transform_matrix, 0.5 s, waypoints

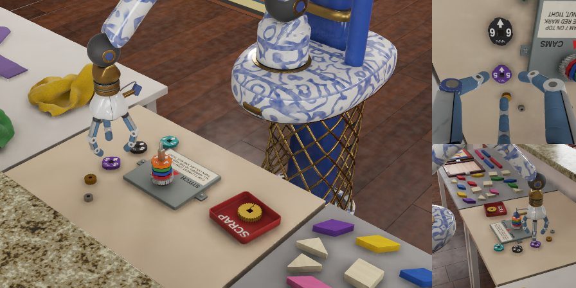R 549 -138 64, 0 1 -100, 49 87 1, 59, tips 0 -37 146, 32 18 146, -33 19 147. Base. Camera 1387 925 980, -62 -54 -56, -66 75 2
matrix: -0.870 0.494 0.005 0.549 0.494 0.870 0.006 -0.138 -0.001 0.007 -1.000 0.064; gripper: 0.059; thumb: 0.000 -0.037 0.146; index: 0.032 0.018 0.146; middle: -0.033 0.019 0.147
base: 0.000 0.000 0.000

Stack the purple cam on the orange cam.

matrix: -0.869 0.494 0.011 0.550 0.494 0.869 0.001 -0.142 -0.009 0.006 -1.000 0.030
